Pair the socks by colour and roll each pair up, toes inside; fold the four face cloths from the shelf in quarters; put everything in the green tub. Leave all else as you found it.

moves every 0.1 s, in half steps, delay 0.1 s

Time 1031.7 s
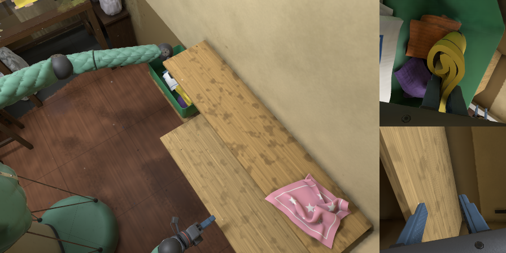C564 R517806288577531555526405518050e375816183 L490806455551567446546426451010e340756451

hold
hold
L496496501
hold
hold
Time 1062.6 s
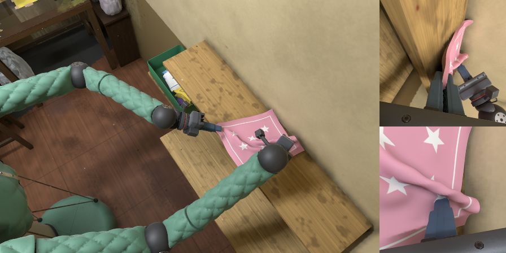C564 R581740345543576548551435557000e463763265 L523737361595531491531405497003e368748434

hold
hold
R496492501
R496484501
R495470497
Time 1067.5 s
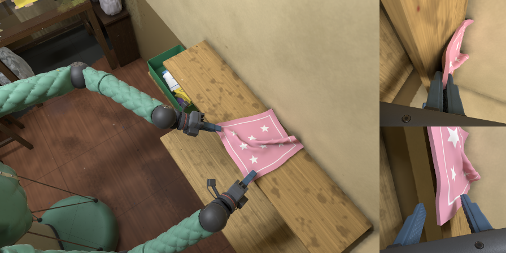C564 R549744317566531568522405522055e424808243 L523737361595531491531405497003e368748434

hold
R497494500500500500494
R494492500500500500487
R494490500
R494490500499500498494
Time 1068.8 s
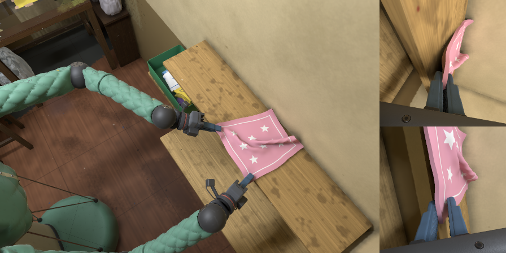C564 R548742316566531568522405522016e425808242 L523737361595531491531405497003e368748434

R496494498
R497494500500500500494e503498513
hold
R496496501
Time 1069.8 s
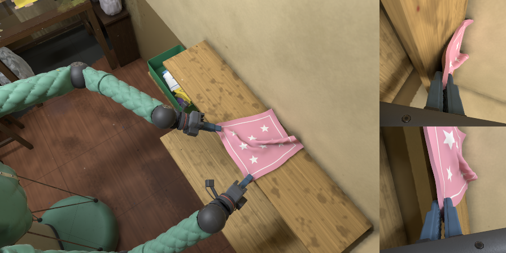C564 R548741316566531568522405522004e425808242 L523737361595531491531405497003e368748434

R496496501
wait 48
R494494500 L493496498
R490490498 L489494496499498498500
R485486495 L481492493
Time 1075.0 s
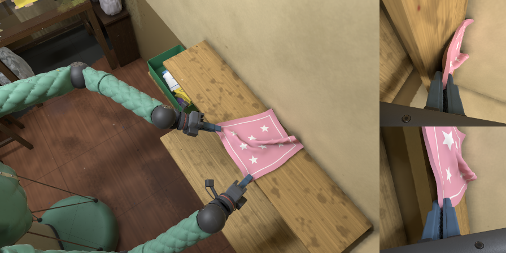C564 R547741316566531568522405522004e425808242 L522737360595531491531405497003e368749434

R482482492 L475492490
R479478491 L470490489500498500500
R477478491 L467490489
R474482491 L467492489
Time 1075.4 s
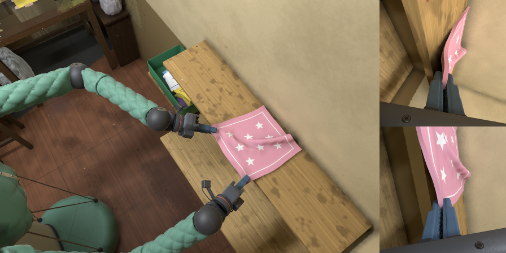C564 R544738314566531568522405522003e425808241 L518736358595531492531405498003e367750434

R474486491e494504502 L465494488
R469488492e491506505 L464494489500498500500
R465490493e490508501 L461494491
R458492494e486512496 L452494491
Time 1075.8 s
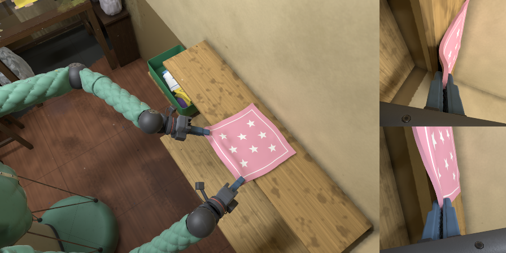C564 R539736312566531568522405522003e423809240 L511735356595531493531405498003e364752435

R452490494e482512494 L448492492
R447490493e479512494 L445492492
R442492494500498500500e476514494 L444494493500498500500
R445494497e479514497 L444496493
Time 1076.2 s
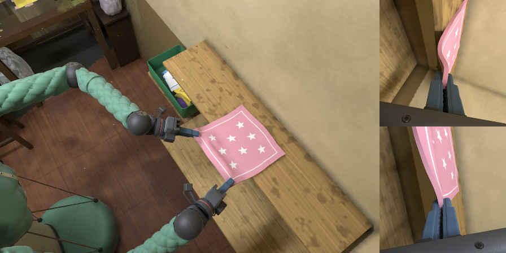C564 R529735311566531568522405522003e419812238 L501735354595531493531405498003e360754438

R449494496e480514499 L447496493
R455496497500498500500e480512499 L454496495
R459494498 L461496497
R470494499 L470496496
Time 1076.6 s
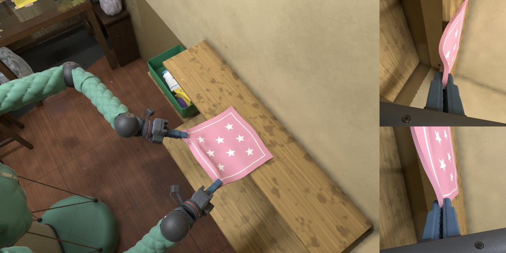C564 R519734310565531569522405522003e414815237 L490734353595531494531405499003e355757441

R479496500 L480498499
L490498501
L496496501
R497496500
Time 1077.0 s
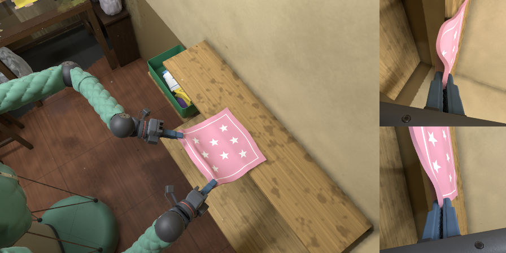C564 R516734310565531569522405522003e412816236 L487734352595531494531405498003e353757442

L496496501502498499500
hold
L496496498500500500500
hold
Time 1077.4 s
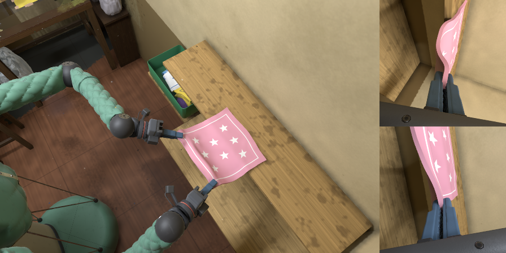C564 R516734310565531569522405522003e412816236 L487734353595531495531405498003e353757442

hold
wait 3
R489496496 L489496496
R479496491 L481496493
R468494485e490506495 L467494486
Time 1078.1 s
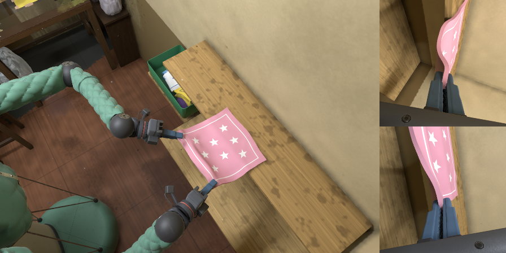C564 R515734310565531569522405522003e412816236 L487734352595531494531405498003e353757442

R459492480497500500500e488506492 L457492481500500503500
R452492478497500503500e487506488 L452492478
R449492478497500503500e485506486 L451492477500500503500
R450494479e485506486 L452496478500500503500
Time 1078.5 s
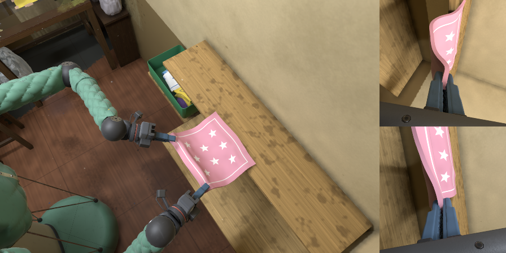C564 R508733306565532569522405524003e409818233 L479733349594532494532405498003e352758442

R456496483498500501500e487506488 L456496483501500504500
R461498489497500503500e488504492 L458498488
R462498493e489502496 L462498493500500503500
R461502497497500503500e486506496 L462502499500500503500
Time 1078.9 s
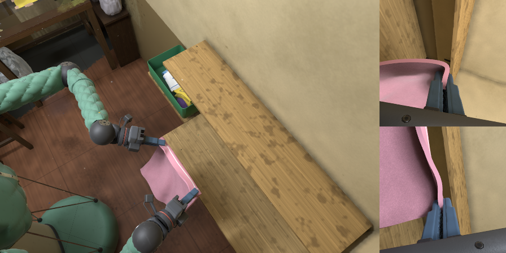C564 R499733302565534568524406525003e405819230 L470733345594534494534406498003e350759443

R459506501497500503500e485508497 L459506501501500504500
R460508506497500503500e483508499 L459510504501500504500
R458508507497500503500e482508500 L458510507501500504500
R461510510497498503500e481508503 L461512510498500504500
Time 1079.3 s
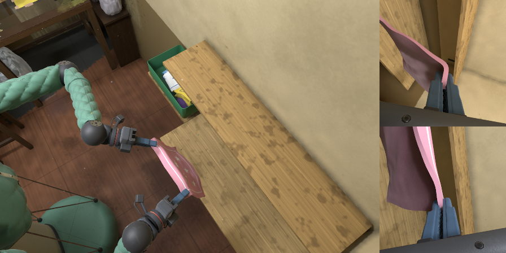C564 R491735302564537567525407527003e401821228 L462735345593537494537407498003e347760445

R464512513497498503500 L462512514500500506500
R470514518497500503500 L469514519
R473514521497500503500 L473514521501500504500
R474516525497500503500 L475516527
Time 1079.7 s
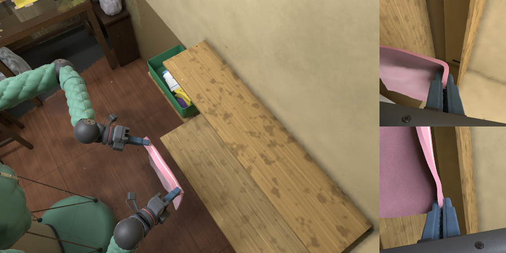C564 R483738305563540567527408529003e396823229 L455738348591540494540408498003e339761449

R477516528497500503500e487508519 L477516528500500503500
R476520531497500503500e484510524 L476520531501500504500
R476520534497500503500e483508523 L476522534501500504500
R475524535497500503500e479508518 L475524538
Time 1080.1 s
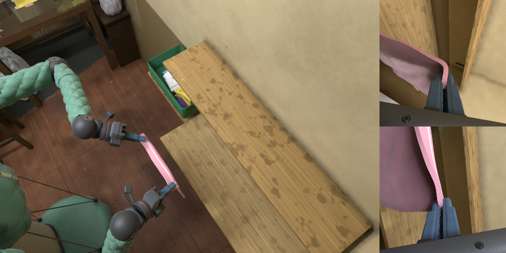C564 R479742310562542566529409531003e393825231 L451742353591542495542409497003e333761452

R475526538497500503500e476510518 L473526536500500503500
R475530538e474512519 L475530538500500506500
R476530537497500503500e473510518 L475532538
R478534535e471510515 L478532535500500503500
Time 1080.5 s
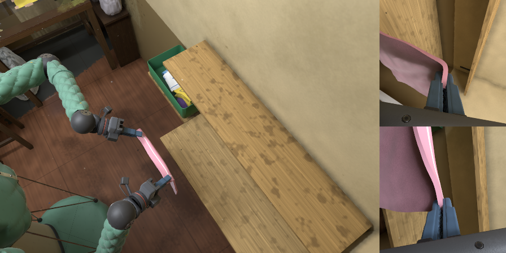C564 R474748318562544565530410532003e387827234 L446748361589545495545411497003e322761457

R479534531498500501500e469510513 L478534532500500503500
R482538528498500501500e469510511 L481538530
R484538527498500501500e468508509 L484538527500500503500
R488544526498500501500e466508506 L488544526
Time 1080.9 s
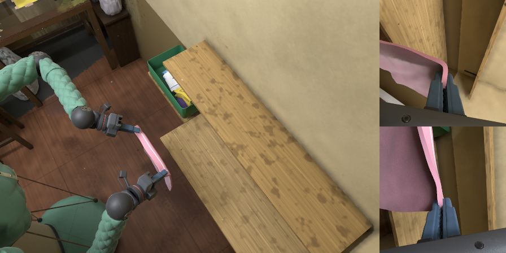C564 R470756325561546564532411534003e380829237 L442756369589546494546411498003e310762460

R491550526498500501500e466508503 L491550526503500503500
R498562528497500503500e462508501 L498562531503500503500
R501566531e462506501 L502568533
R505576533e462506501 L505576533500500503500
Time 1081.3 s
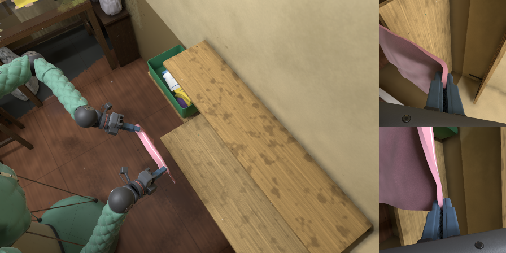C564 R469769333560548564533412535003e370831237 L440769376588548495548412497003e299764462

R507576533498500501500e466506503 L507576533
R511576531e471504504 L509576532500500503500
R511570528e477504504 L509570529
R508564525e482504507 L509564526
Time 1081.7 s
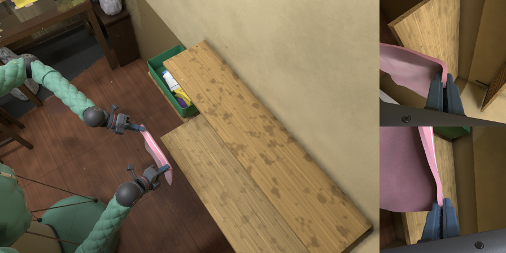C564 R470783339560549563534413536003e364832236 L442784382587549494549413497003e294766461

R508554522498500501500e488502508 L508554522
R506538513e495500507 L506538513501500502500
R505522506e500500506 L504520507
R501510502 L503508503
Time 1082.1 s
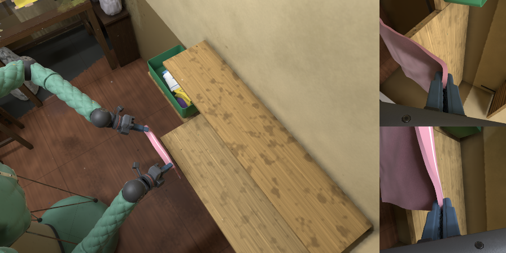C564 R472795344560550563534413537003e360833237 L444796388587550494549413497003e291769460

L500502500
hold
hold
R500498497
